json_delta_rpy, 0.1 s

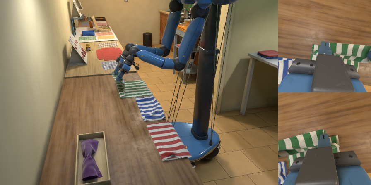R 603 -104 915, 55 0 -84, 0 -100 0, 2. L 606 94 933, 54 0 -84, 0 -100 0, 2. Base. Camera 759 1641 1540, -17 -89 -42, -98 20 -2

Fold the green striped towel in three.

{"right": {"grip": 0.00}, "left": {"grip": 0.00}}
